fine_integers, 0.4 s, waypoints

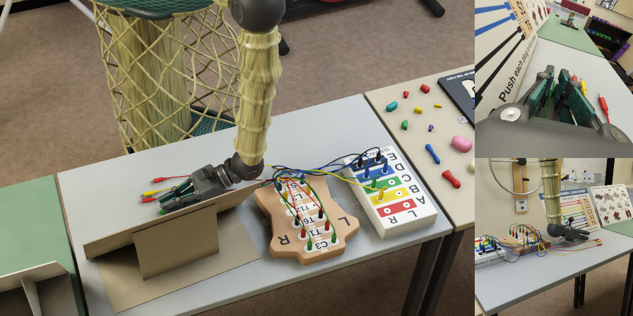R 381 -629 30, -63 -70 -34, -75 67 0, 11. Camera 1133 -1498 1464, -35 57 -74, 86 50 -2
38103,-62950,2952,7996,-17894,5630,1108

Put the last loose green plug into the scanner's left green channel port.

38189,-62841,3945,7996,-17978,5646,0
